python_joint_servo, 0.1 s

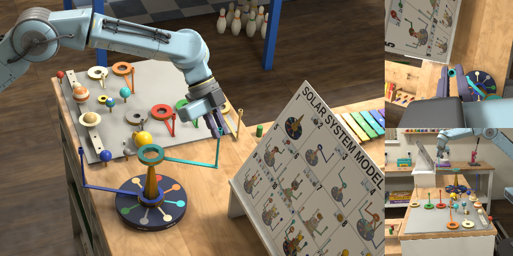R joints 3 44 -18 61 -42 64 49, 720 -242 282, 23 -60 -77, -93 -36 0, 12. Torso joints 494. Base. Camera 239 -1226 1236, 29 70 -66, 94 -35 4
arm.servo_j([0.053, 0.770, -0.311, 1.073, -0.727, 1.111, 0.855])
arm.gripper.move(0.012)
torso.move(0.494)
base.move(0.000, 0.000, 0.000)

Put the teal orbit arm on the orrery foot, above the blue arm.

arm.servo_j([0.053, 0.775, -0.311, 1.086, -0.725, 1.096, 0.867])
arm.gripper.move(0.000)
